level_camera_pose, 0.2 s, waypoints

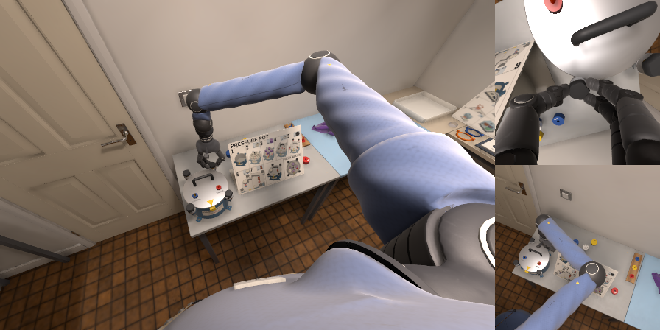R -185 739 614, 0 100 1, -100 0 -1, 23, tips 0 -23 175, 15 23 178, -15 22 177. Base. Head -19 50. Camera 906, 0 77 63, 100 0 0
R454685404500600501400500499023t500500500i500500500m500500500 B500500500 E500500

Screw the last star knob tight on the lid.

R454685403499600501409499541008t500526488i500477491m500480492
